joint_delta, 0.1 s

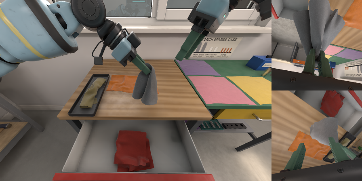R joints 149 36 -77 86 117 -100 13, 534 -150 1035, 1 32 -95, -72 66 22, 55. L joints 138 25 -78 90 117 -66 -24, 539 -37 984, 0 -69 -72, 100 0 0, 10. Torso joints 241. Base. Head 0 42. Camera 247 0 1147, 74 0 -67, 0 -100 0

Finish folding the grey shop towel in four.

R465549532521514527410503 L542466483460502437510496 B500500500
